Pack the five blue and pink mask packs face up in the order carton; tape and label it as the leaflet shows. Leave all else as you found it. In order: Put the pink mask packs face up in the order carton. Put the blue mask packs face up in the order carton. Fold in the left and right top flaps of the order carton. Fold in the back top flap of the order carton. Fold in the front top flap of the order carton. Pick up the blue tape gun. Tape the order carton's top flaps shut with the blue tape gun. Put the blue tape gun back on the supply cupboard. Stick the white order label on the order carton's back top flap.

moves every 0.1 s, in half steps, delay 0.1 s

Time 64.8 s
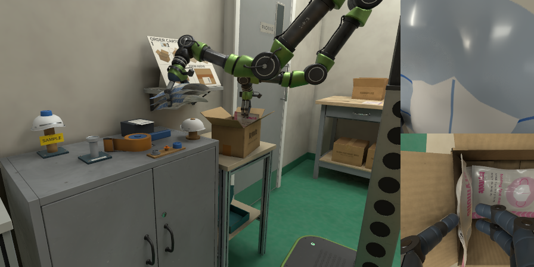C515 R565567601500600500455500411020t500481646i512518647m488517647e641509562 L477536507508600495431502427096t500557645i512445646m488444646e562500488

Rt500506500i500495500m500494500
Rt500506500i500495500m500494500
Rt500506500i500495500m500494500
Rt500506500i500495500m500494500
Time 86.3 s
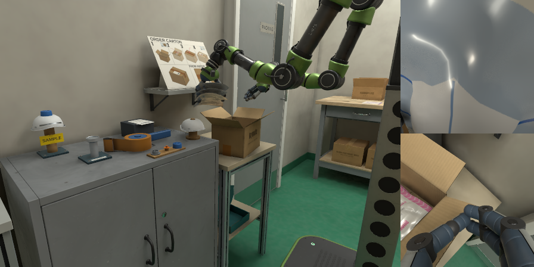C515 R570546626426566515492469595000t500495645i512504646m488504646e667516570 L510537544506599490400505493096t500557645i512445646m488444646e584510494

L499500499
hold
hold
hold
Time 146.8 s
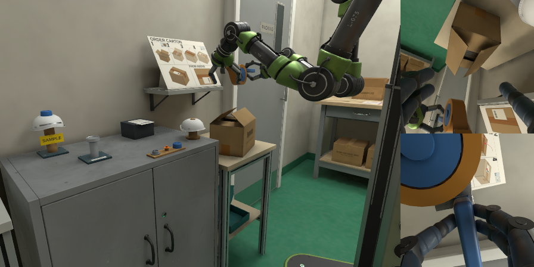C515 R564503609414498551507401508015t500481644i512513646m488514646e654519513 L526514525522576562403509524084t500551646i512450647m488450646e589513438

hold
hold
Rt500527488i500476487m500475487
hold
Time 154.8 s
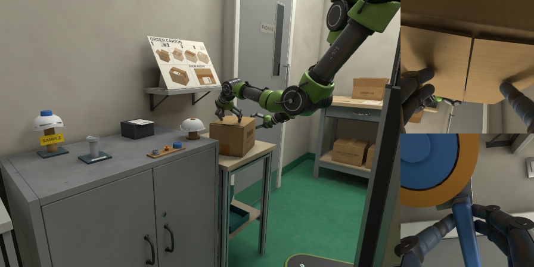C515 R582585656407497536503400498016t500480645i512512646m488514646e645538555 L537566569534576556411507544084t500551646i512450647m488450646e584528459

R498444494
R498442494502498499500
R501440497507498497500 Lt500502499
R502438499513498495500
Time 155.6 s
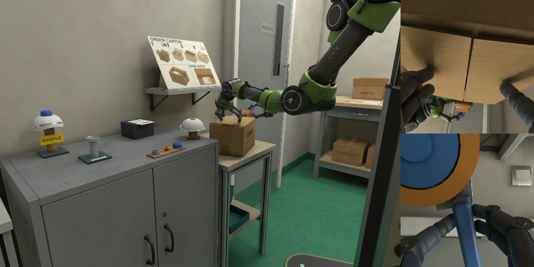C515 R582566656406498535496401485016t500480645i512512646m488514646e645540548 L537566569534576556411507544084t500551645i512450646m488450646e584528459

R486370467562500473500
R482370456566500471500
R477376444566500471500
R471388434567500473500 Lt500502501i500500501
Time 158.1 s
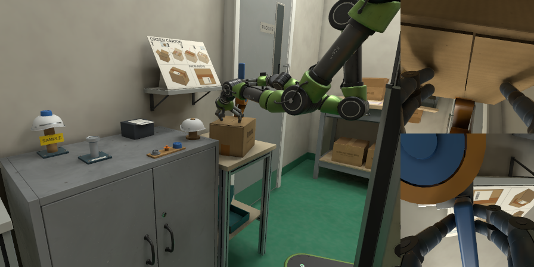C515 R558520605409507540461512409015t500481645i512513646m488513646e661543509 L537566569533576556410507544085t500552646i512450647m488450646e584528459

R490508476 L491452471t500508500i500491500
R483508457 L476422447497500499500i500494500
R477508444 L468404427t500502500i500499500m500501500
R474508435 L461402410496500502500t500493500i500505500m500506500
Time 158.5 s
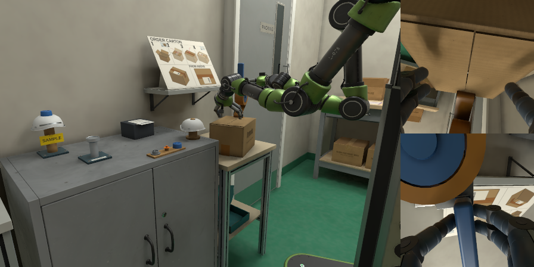C515 R556520601409507540461512409015t500481645i512513646m488513646e663543509 L535559564534576555410508544098t500559646i512442647m488445647e584529458

R472508431 L457404401t500498500i500502500m500503500
R469508430 L454406398496500502500t500496500i500504500m500502500
R469508430 L453408396i500502500m500503500
R471508430 L452416392496502500500t500490500i500507500m500508500
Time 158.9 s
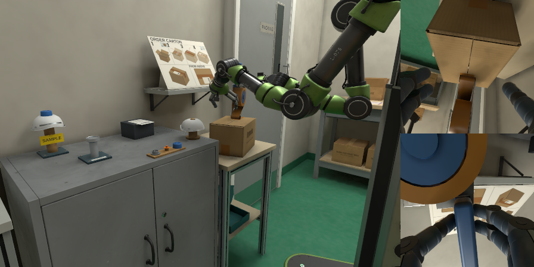C515 R551520590409507541460512409015t500481645i512513646m488513646e666542511 L528543549532577554410507543090t500555646i512446647m488449647e581530453

R471508430 L450422389496502500500t500499500i500501500m500501500
R471508430 L448432383494502502500t500491500i500508500m500506500
R469508430 L445440380t500502500i500500499m500496500
R469508430 L443450376494502502500m500497500
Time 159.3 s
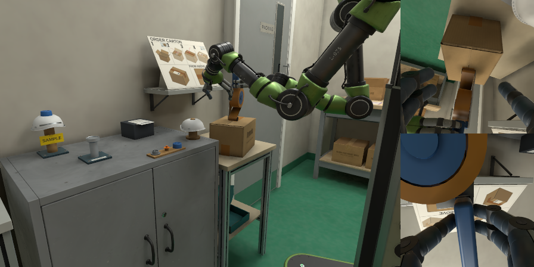C515 R545520579409507541460512409015t500481645i512513646m488513646e668542514 L519531531532579552410508543078t500548646i512451647m488454647e576530448

R469508430 L442454374t500504499i500497500
R469508430 L442458374494500502500i500499500
R469508430 L442458374494500502500
R469508430 L442458374494500502500
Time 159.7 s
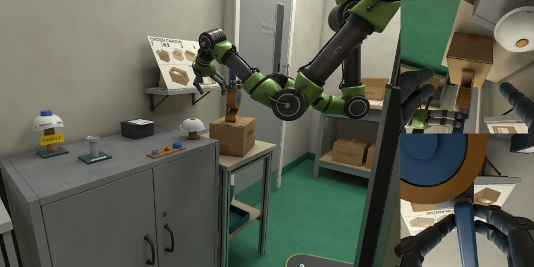C515 R540520568409507541460512409015t500481645i512513646m488513646e666543518 L509524511531580551410507543084t500551645i512450646m488450647e569529442

R470508432 L446460377
R475508443 L455466395496502502500
R481506454 L466474421496502502500
R486504467501500497500 L480484452
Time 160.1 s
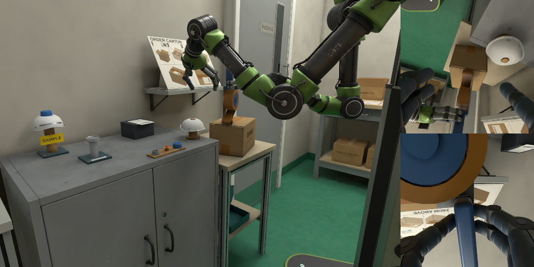C515 R535520557409507541460512409015t500481645i512513646m488513646e662544521 L500518492530582549410507544084t500551645i512450646m488450647e562526435

R489500472505500496500
R487494469512500493500m500478489
R483486457522500491500 L502496499
R469492430538500482500
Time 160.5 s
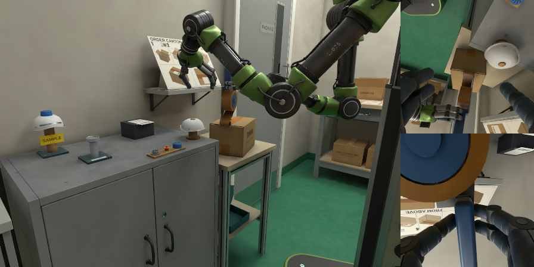C515 R532520552409508541461516409016t500481645i512513646m488513645e659544522 L498517488531582548411508544084t500551645i512450646m488450647e560525433

R460504406553500476500 L506496504
R453520390562500472500 L517492530498500501500
R451532386568500470500 L533484564494500502500
R451550390568500470500 L552474606493500503500
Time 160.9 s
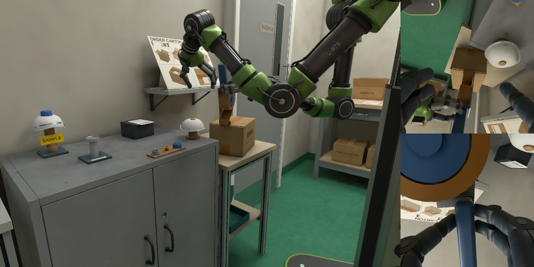C515 R526522538410509544464546418016t500481645i512514646m488513645e652545522 L499516490530583547411508544084t500551645i512450646m488450647e560525434

R456564397569500468500 L566468635489500505500
R459580404569498468500 L575470651489500505500
R461590410569498468500 L578476658490500506500
R465602419569498468500 L579492658490502506500
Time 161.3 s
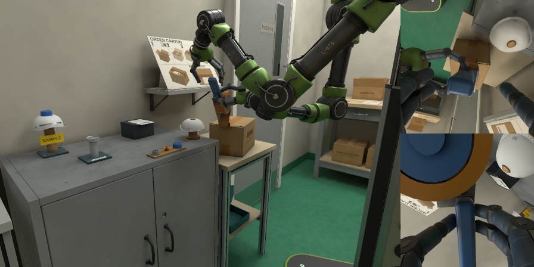C515 R518532521412508547476578442016t500481645i512514646m488513645e643544519 L509512511529586542410508544084t500551645i512450646m488450647e562522446

R471610428569498468500 L579508658490502506500
R476620441569498468500i500475488m500478490 L578526654488502507500
R480622452567498468500 L577542652488500507500
R486606465557498475500 L574556649488500507500
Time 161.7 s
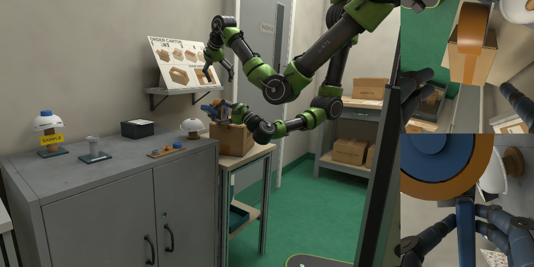C515 R512551510413505550492597476016t500481645i512514646m488513646e636543515 L522514537526590536411508544084t500552645i512450646m488450647e568519461

R492582475544498480500 L572566645490500506500
R496548484527498487500 L570578640490500506500
R499522492 L566588631491500506500
L561600618493500505500
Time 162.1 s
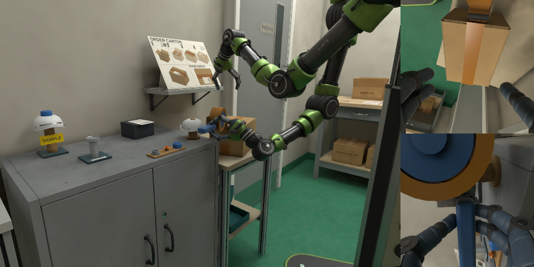C515 R510564506413503550503600499016t500481644i512515646m488513646e629542511 L533525560523593530410509544084t500552645i512450646m488450647e576515472

L553610604495500504500
L545620590495500504500
R502498499504500498500 L541626578
L536626567499500503500
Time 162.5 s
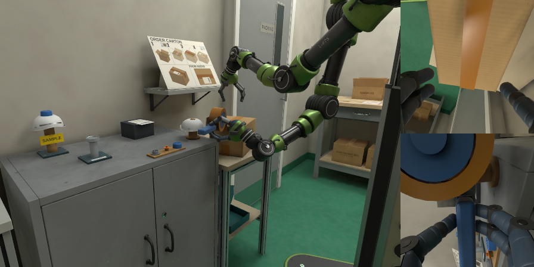C515 R510565506413503550503600499016t500481644i512515646m488513646e629542511 L542543578522594525410509544084t500552645i512450646m488450647e582512480

L530618557499500503500
R501496497504500498500 L521598535
L511574517
L503552503
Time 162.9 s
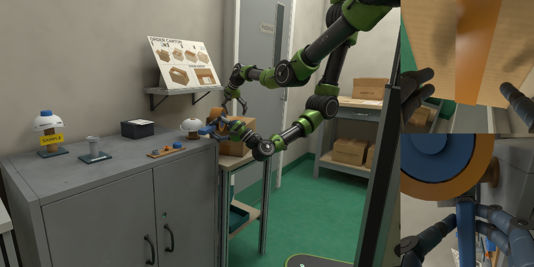C515 R510565506413503550504600500016t500481644i512515646m488513646e629542511 L547562587521595524411509544084t500552645i512450646m488450647e585506486

L499534498
hold
L500512496
L502510495t500501501
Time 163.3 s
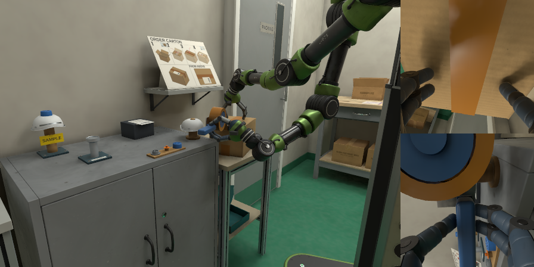C515 R510564506413503550504600501016t500481644i512515646m488513646e629542511 L546566587520595525410507544084t500551645i512450646m488450647e585506486

hold
hold
Lt500502500
R502498499 Lt500502500
hold
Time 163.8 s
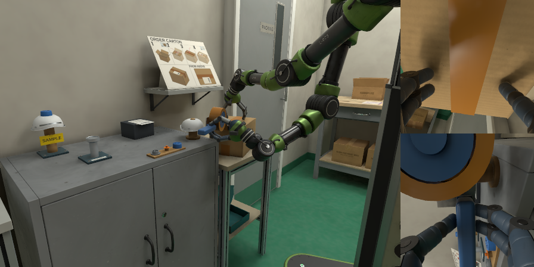C515 R510564506413503550504600501016t500481644i512515646m488513646e629542511 L546566587519595526410506544083t500550645i512450646m488450647e585506486

Lt500503500
R503500501
hold
Rt500528486i500474487 Lt500503501
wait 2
R502498504500504496500
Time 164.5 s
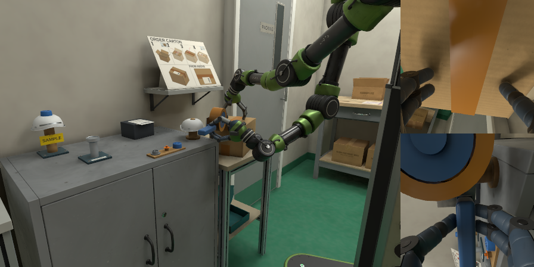C515 R511565506413503550504600501016t500481644i512515646m488513646e629542512 L546566587519595526410506543084t500551646i512450646m488450647e585506486

R503498507499508492500 Lt500504500
R504500509499508492500
R507500512
hold
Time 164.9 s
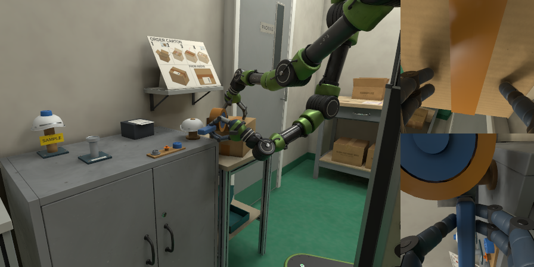C515 R511565507415506552507600499016t500481644i512515646m488513646e630542511 L546566587519595526410506544084t500551646i512450646m488450647e585506486

hold
Lt500503499
hold
hold
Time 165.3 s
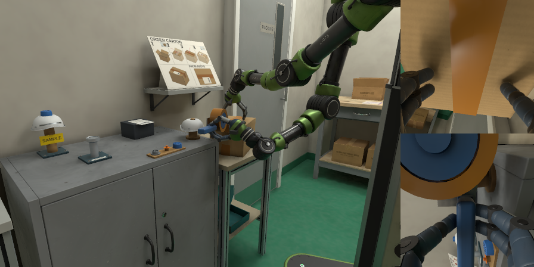C515 R511565508415507553508600498016t500481645i512515646m488513646e630542512 L547566588519595526410506544085t500552646i512450646m488450647e585506486

Lt500502500
hold
R504500505502502499500
R506500509498502501500 Lt500501500
R507500512495502504500
R508498514491500506500 Lt500501501
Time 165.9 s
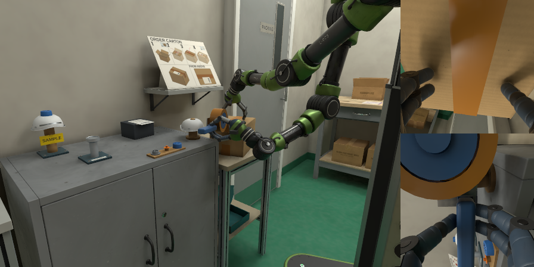C515 R511565508416508553507600497016t500481645i512515646m488513646e630542512 L547566588519595526411506544086t500553645i512450646m488450647e585506486

R508498514493500505500i500472486m500480490
R506498510496500502500 Lt500500501
hold
hold
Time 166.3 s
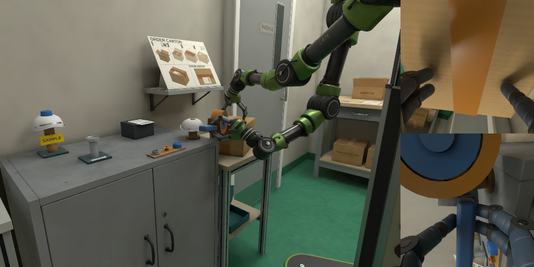C515 R512565509415508552504600492016t500481645i512515647m488512645e631542512 L547566588519595526411506544085t500552646i512450646m488450647e585506486

hold
R498498494504502498500
R494492485
R489472474499502503500
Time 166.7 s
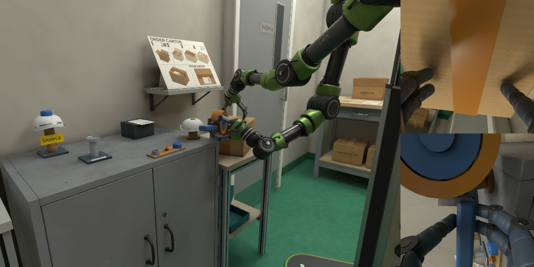C515 R512565509415508553504599491016t500481645i512515647m488513645e631542512 L547566588519595526411506544085t500552646i512450646m488450647e585506486

R486448467493502505500 Lt500499500
R484422461486502508500
R484404461482500509500
R484388461477500512500
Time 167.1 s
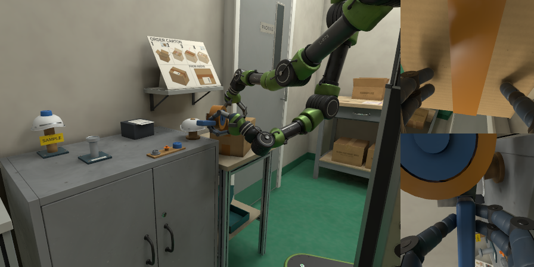C515 R509557504416509553501599485016t500481644i512515646m488513645e629542510 L547566588519595526410506544085t500552646i512450646m488450647e585506486

R485382463473500513500
R486392467473500513500
R491416473479500511500
R495448483
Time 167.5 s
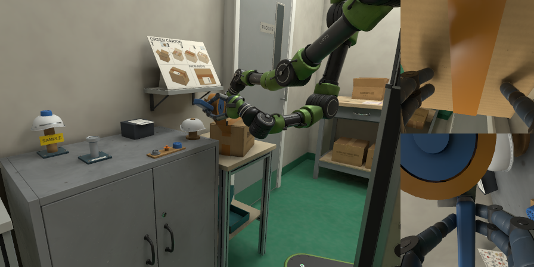C515 R507539499415511552494595470016t500481644i512515646m488513645e627541508 L547566588519595526410506544085t500552645i512450646m488450647e585506486

R499474492494500502500
hold
Lt500499500
R501496497
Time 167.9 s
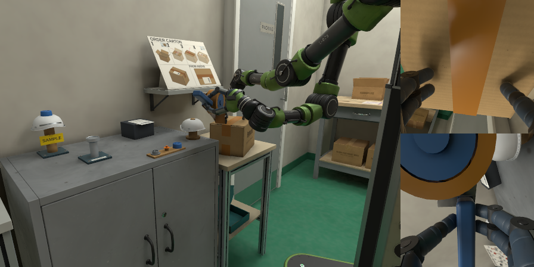C515 R506535497415511551492594466016t500481644i512515646m488513645e626541507 L547566588519595526410506544085t500552645i512450646m488450647e585506486

hold
R501506497506500500500 L501498491t500500501i500499500m500499500
R500524496511500495500 L500480489
R500546494517500493500 L497454486i500498500m500498500
R499562492523498488500 L495424487501500497500t500501500i500499500
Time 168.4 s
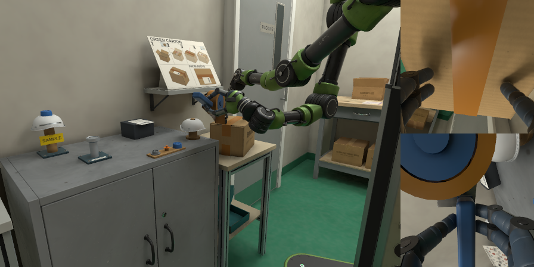C515 R506537497415511552493594468016t500481644i512515646m488513645e626541507 L546565587520595525410507544086t500552646i512449646m488450647e585507486

R500574489527498487500 L494396479509500494500t500497499i500505500m500505500
R500580489529498486500 L489368468518498491500m500505500
R501574491525500488500 L482350451525498488500t500490500i500506500m500510500
R499560492521500489500 L474344435531498485500t500495500i500506500m500505500
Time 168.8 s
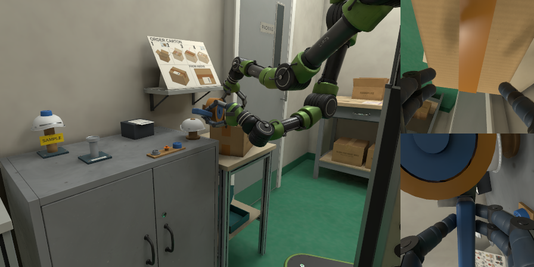C515 R505549496415509552499598481016t500481644i512515646m488513646e625540506 L545548584523592531410508543079t500549645i512453646m488453647e584510483

R500540494517500493500 L463356414530498483500t500495500i500506500m500505500
R500522496 L454374391530498483500t500495500i500505500m500505500
L443396372527498487500t500495500i500505500
L437418357523500488500i500503500
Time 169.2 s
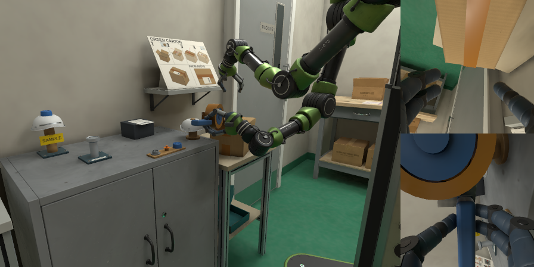C515 R505556495416508553503599489016t500481644i512515646m488513645e623539505 L538525571529584546410508543066t500542645i512459646m488459647e580516474

L434434348520500490500t500490498i500509499m500508499
L432446344518500491500t500496500i500503500m500503500
L429454341516500491500t500501500i500500501m500499500
L429462341512500493500i500497501
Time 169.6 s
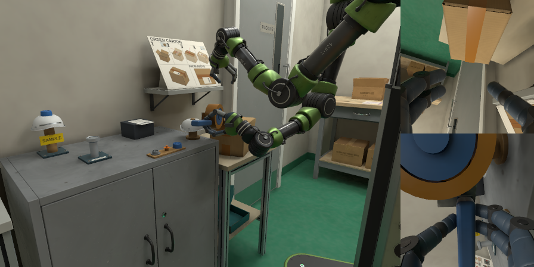C515 R505556495416508553503599489016t500481644i512515646m488513645e623539505 L527514547533576556410508543053t500535645i512465646m488465646e573522461

L428470339510500494500m500498500
Ri500472485m500480491 L428478339509500494500
L428486339
L428492339504500498500
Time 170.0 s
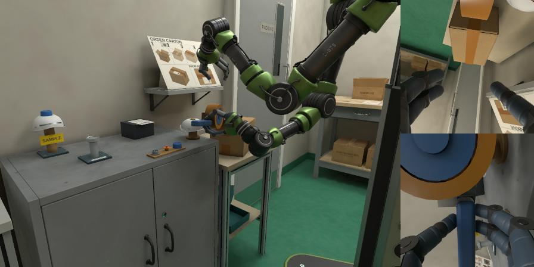C515 R505556495416508553503599489016t500481644i512515646m488513646e623539505 L514510521536571560410508543060t500539645i512462647m488462646e567525448

L428496339
L428502339
L429504341
L429506341
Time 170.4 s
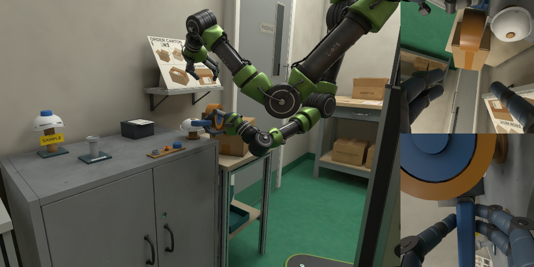C515 R505556495416508553503599489016t500481644i512515646m488513646e623539505 L502509495536570562410508543060t500539645i512462647m488462646e561525435

L437504355
L450504382
R505482502495502504500 L468504416500498500500t500499500i500501500m500501500
R510456504481504512500 L489508446498492501500
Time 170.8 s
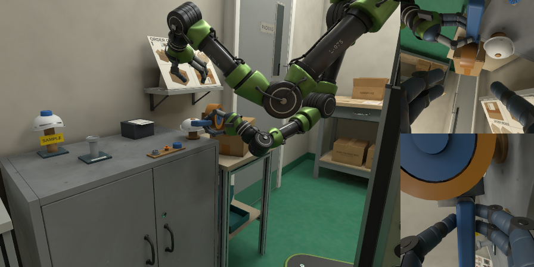C515 R505556495416508553503599489016t500481644i512515646m488513646e623539505 L491510473536570562410508544060t500539645i512462647m488462646e555523424

R515422509465508521500 L505516464497484499500t500498500i500502500m500502500
R520394511454510530500 L516522470496478500500t500492499i500506499m500506499
R522380512445512535500 L519524468496474500500t500497500i500502500m500502500
R522378512440512539500 L521526466494472500500t500490499i500508499m500508499
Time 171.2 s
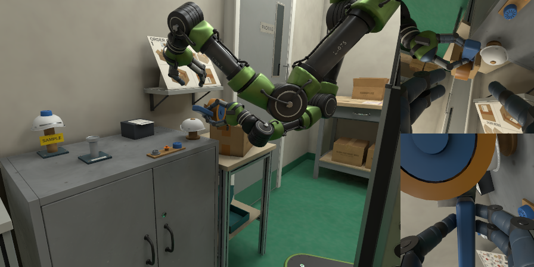C515 R507544496417509555490595469016t500481644i512515646m488513646e624540505 L490513466531571564407509535052t500535645i512466646m488466646e557525420

R519384516439512540500 L519526466493472499500t500501501i500501500m500501501
R518394518439510542500 L517526472491472499500
R516406524440508544500 L515526474488472498500t500503501i500499501m500499501
R513418527440506544500 L516524476488472498500
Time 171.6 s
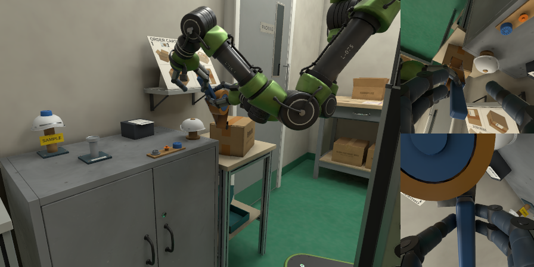C515 R510526498418509556467573441016t500481644i512515646m488513646e623539504 L492518460521573565402510520049t500533646i512468646m488467647e564530418

R509432529441506546500 L515522479486474497500t500497500i500502500m500502500
R504444531442504548500 L516522481486474497500t500493499i500505499m500505499
R499458530443502547500 L515522483486476497500t500499500i500501500m500501500
R496468532444500549500 L516522485486476497500
